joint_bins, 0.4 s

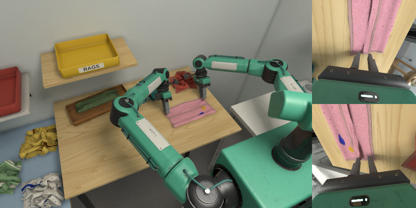R joints 91 22 -101 69 113 -99 -44, 629 -137 35, -45 0 -89, 89 0 -45, 24. L joints 96 21 -109 73 121 -94 -42, 608 114 36, -45 0 -89, -89 0 45, 24. Torso joints 620. Base. Camera -59 458 921, 62 -26 -74, -38 -92 1

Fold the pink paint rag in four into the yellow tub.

139 139 131 156 102 154 141 55 142 137 129 152 101 155 143 55 128 128 128 128
